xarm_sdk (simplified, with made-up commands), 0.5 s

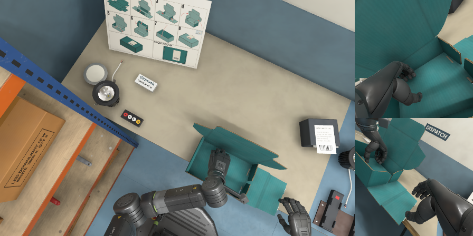R 436 -216 826, 32 28 -91, 83 39 41, 49, tips 15 15 124, 21 79 125, 4 79 125, -13 80 122, -27 81 109. L 475 61 796, 0 1 -100, -100 -10 0, 47, tips 15 -16 125, 21 -79 125, 4 -78 125, -12 -79 122, -27 -81 109. Base. Camera 367 205 1762, 20 10 -97, 48 -88 1
right.set_servo_cartesian([436.2, -215.8, 825.6, 155.8, -6.2, 117.9])
right.set_gripper_position(438)
right.move_thumb(15.2, 14.7, 124.4)
right.move_index(20.9, 79.4, 125.3)
right.move_middle(3.6, 79.0, 125.2)
right.move_ring(-12.7, 79.6, 121.5)
right.move_little(-27.0, 81.2, 109.3)
left.set_servo_cartesian([474.8, 61.1, 796.3, 180.0, 0.3, -84.5])
left.set_gripper_position(420)
left.move_thumb(15.4, -16.0, 124.5)
left.move_index(21.0, -78.5, 125.2)
left.move_middle(4.4, -78.4, 124.9)
left.move_ring(-12.5, -78.8, 121.7)
left.move_little(-27.4, -80.9, 109.4)
base.move(0.0, 0.0, 0.0)

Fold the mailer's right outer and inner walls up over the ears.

right.set_servo_cartesian([418.0, -222.5, 827.6, 149.7, -6.6, 121.6])
right.set_gripper_position(437)
right.move_thumb(15.3, 14.5, 124.4)
right.move_index(20.9, 78.7, 124.9)
right.move_ring(-12.6, 79.2, 121.6)
right.move_little(-27.0, 81.3, 109.3)
left.set_servo_cartesian([474.6, 61.3, 796.3, 180.0, 0.4, -84.5])
left.set_gripper_position(424)
left.move_thumb(15.5, -15.7, 124.5)
left.move_index(20.9, -78.7, 125.2)
left.move_middle(4.4, -78.5, 124.9)
left.move_ring(-12.5, -78.6, 121.6)
base.move(0.1, 0.1, 0.0)
